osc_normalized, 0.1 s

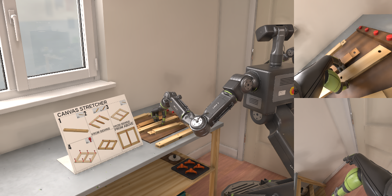R 418 -354 289, 35 71 -61, 80 -57 -21, 96, tips 15 -12 123, 21 106 124, 4 106 125, -13 107 122, -28 104 102. L 431 499 28, 1 1 -100, -97 -26 -1, 31, tips 15 -23 124, 24 -69 125, 6 -69 125, -10 -40 64, -22 -39 58. Base. Camera -1043 1278 712, 86 -41 -30, -43 -90 -2

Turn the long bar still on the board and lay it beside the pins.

[0.000, 0.000, 0.000, 0.000, 0.000, 0.000, -1.00, 0.000, 0.000, 0.000, 0.000, 0.000, 0.000, 0.000, 0.000, 0.000, 0.000, 0.000, 0.000, 0.000, 0.000, 0.000, 0.000, -0.003, 0.008, 0.000, 0.000, 0.000, 0.68, 0.000, -0.006, 0.000, 0.005, 0.009, 0.000, -0.002, 0.009, 0.001, 0.000, 0.000, -0.010, 0.000, -0.002, -0.008, 0.000, 0.000, 0.000]
